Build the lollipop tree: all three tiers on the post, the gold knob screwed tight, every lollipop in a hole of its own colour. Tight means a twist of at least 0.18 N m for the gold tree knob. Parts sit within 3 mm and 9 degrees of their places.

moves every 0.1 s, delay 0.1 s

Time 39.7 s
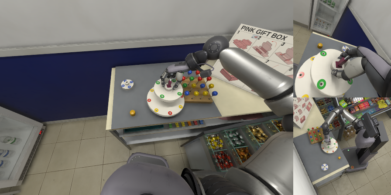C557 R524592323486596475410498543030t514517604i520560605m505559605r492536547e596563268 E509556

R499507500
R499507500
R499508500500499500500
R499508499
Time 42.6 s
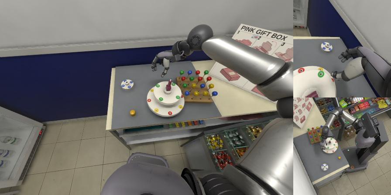C557 R510588342479597485443500582039t513513604i520565605m505565606r492534555e585552277 E509556

R450526518501524498500e460481523
R449527517501524498500e454481523
R448527516501525498500e448483523
R448528515501525498500e443486522
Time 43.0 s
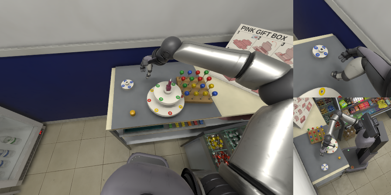C557 R494597348478597491467501594039t513513604i520565605m506565606r492534555e571546285 E509556

R449529514502525499500e439491521
R451530513502525499500e437497519
R455532512502525499500
R459532511501524499500
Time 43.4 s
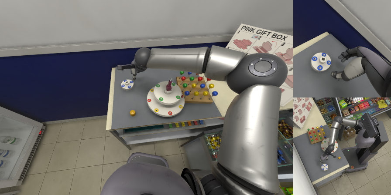C557 R478606353478598498494501600039t513513604i520565605m506565606r492534555e551544291 E509556

R469529508501520499500
R479524505501516499500
R489515502
hold
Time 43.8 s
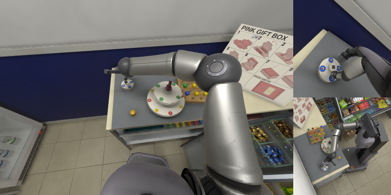C557 R470615356480598503514500599039t513513604i520565605m506565606r492534555e538547294 E509556

R499503499
hold
R500500499
hold
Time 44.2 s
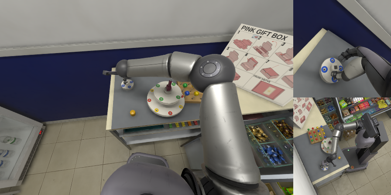C557 R470616356480598503515500599039t513513604i520565605m506565606r492534555e537548294 E509556

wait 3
R501500499
hold
hold
R500499500
hold
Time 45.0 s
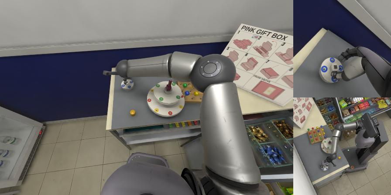C557 R470616356480598503515500599039t513513604i520565605m506565606r492534555e537547294 E509556

hold
R499505499
R499510499t500503500i500497500m500497500
R499514499t500505500m500497499
R499514499t500503500i500497500m500496500
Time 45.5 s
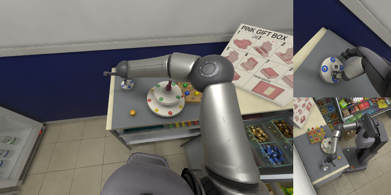C557 R470619356480598503515500599034t513516604i520563605m506562605r492534555e537548295 E509556

R499511499t500504500i500495500m500495500
R500507500500501500500t500504500i500495500m500495500
Rt500504500i500495500m500494500
Rt500504500i500495500m500495500
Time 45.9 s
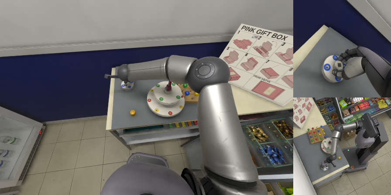C557 R470621356480598503515500599025t513520604i520557605m506557605r492534555e536550295 E509556

R500500499t500504500i500495500m500495500
Rt500499500i500494500m500499500
Ri500496500
Rt500508498i499497499m499496498
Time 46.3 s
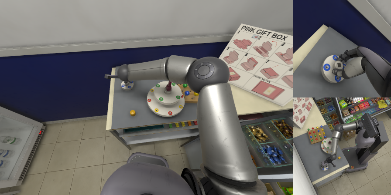C557 R470621356480598503516500599022t513519605i521553606m506555606r492534555e536550295 E509556

Rt501516496i499496498m499493497r500500498
R500498499500499500500
R500490499500498500500i499495498r500500497e506499500
R502480498500496500500t501513497i499494498
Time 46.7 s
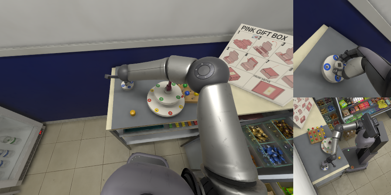C557 R470620355480598503514500599019t513522604i520553605m505554605r492534553e536550295 E509556

R509467494500491500500m500493498r500500498
R517457489500484500500r500500498
R527451484500479500500r500500498
R533449480500477500500t500514496m500493497r500500498e557482481
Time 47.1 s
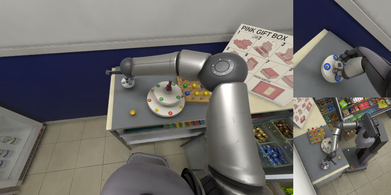C557 R474609353480598500501500600019t513522604i520553605m505554606r492534551e546544292 E509556

R537450477500476500500t501515496i499493498m500492497r500500498e561488479
R538450476500476500500t501517495r500501498e560494477
R540451475500475500500i498492498m500491497
R541452474499475500500r500501499
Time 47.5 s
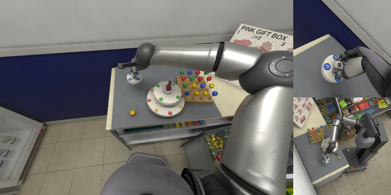C557 R486593345480598495474500597019t513522604i520553605m505554606r492535548e565541285 E509556

R542453474499475500500t501517495m499491496r500501499
R542454473499475500500
R543455473500476500500e540513476
R543457472500476500500
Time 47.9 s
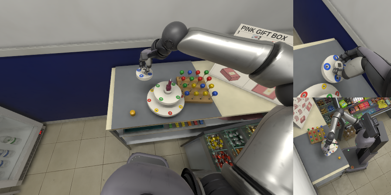C557 R500578337482598490449500586019t513522604i519553605m505553605r492536547e580543276 E509556

R545459472500475500500
R546463472499475500500
R545474472499475500500
R541486474499476500500
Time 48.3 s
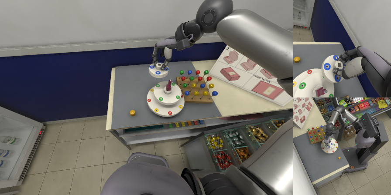C557 R517566327486598485426499567019t513522604i519553605m505553605r492536547e589547269 E509556

R530501480499480500500
R518510488499485499500
R507511494499491499500
hold
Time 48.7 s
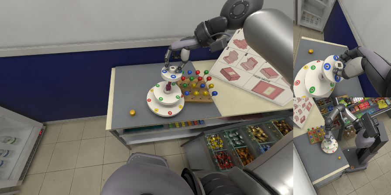C557 R523568323489598483416500555019t513522604i519553606m505553605r492536547e593551266 E509556

Rt500517495r500501499
R499500499500499500500
Re501504502
R499499500
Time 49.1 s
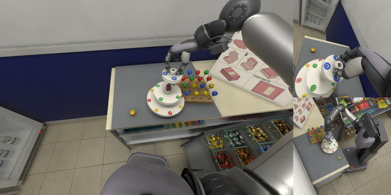C557 R523569322489598482415500553019t512522604i519553606m504553605r492536546e593551266 E509556

hold
hold
hold
R499501499501497500500
R498503499504492499500
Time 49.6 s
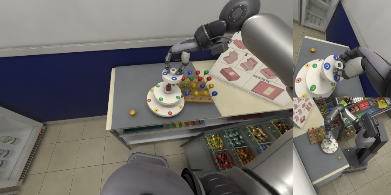C557 R524569323489598482415500552019t512522604i519553606m504553605r492536546e594552267 E509556

R498505499505490499500
R498506499
R498506499
R499507499
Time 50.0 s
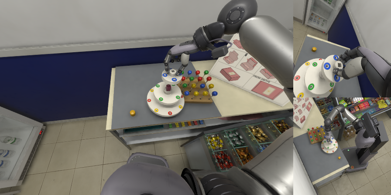C557 R523571322491599486411499545019t512522604i519553606m504553605r492536546e594553267 E509556

R499507499
R499507500
R499507500
R499507500
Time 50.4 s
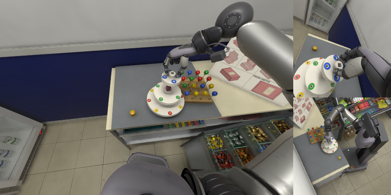C557 R523573322491599486411498545019t512522604i519553606m504553605r492536546e594554267 E509556

R499507499
R499507499
R498507499
R498507499
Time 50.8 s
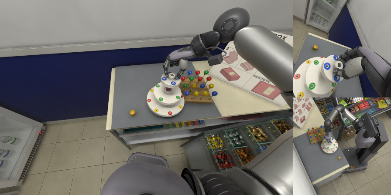C557 R524575322491599486411498545019t512522604i519553606m504553605r492536546e595555267 E509556

R499507499
R499507499
R499507500
R499507500
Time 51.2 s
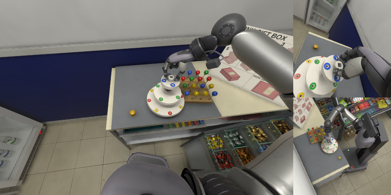C557 R523578322491599486411498545019t512522604i519553606m504553605r492536546e595556266 E509556

R499507500
R499507499
R499507499
R498508499
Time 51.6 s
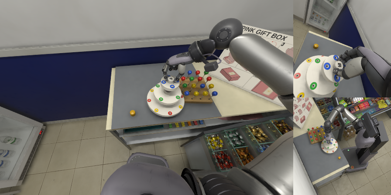C557 R524581322491599486411498545019t512522604i519553606m504553605r492536546e596557266 E509556

R498508500
R499507500
hold
Rt500517495i499491497m501493497
